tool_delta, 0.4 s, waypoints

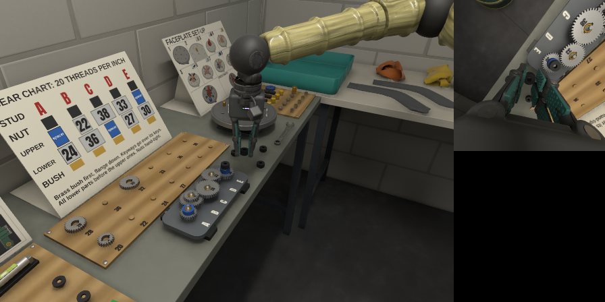R 51 416 684, 0 100 0, -100 0 10, 19. Camera 509, 1 53 85, 100 -1 0

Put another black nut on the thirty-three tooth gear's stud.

R541552490500500419481
